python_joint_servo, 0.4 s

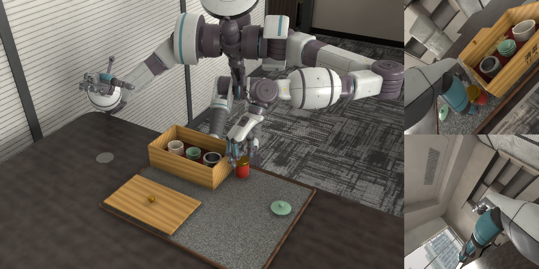R joints 47 49 9 128 45 -19 92, 706 -304 1149, 52 85 14, 75 -52 41, 119, tips 21 -14 152, 30 130 154, 6 130 155. L joints 126 57 -88 130 60 -67 41, 651 118 861, 9 11 -99, -81 59 0, 40, tips 21 -16 153, 21 -99 154, 8 -54 93. Torso joints 271. Camera 1836 263 1760, -81 -19 -55, -21 98 -4
right.servo_j([0.828, 0.863, 0.159, 2.232, 0.785, -0.335, 1.614])
right.gripper.move(0.119)
right.move_thumb(0.021, -0.014, 0.152)
right.move_index(0.030, 0.130, 0.154)
right.move_middle(0.006, 0.130, 0.155)
left.servo_j([2.197, 0.992, -1.544, 2.277, 1.055, -1.161, 0.713])
left.gripper.move(0.040)
left.move_thumb(0.021, -0.016, 0.153)
left.move_index(0.021, -0.099, 0.154)
left.move_middle(0.008, -0.054, 0.093)
torso.move(0.271)

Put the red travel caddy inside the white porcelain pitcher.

left.servo_j([2.198, 0.992, -1.545, 2.277, 1.056, -1.161, 0.713])
left.gripper.move(0.034)
left.move_thumb(0.021, -0.021, 0.153)
left.move_index(0.021, -0.095, 0.154)
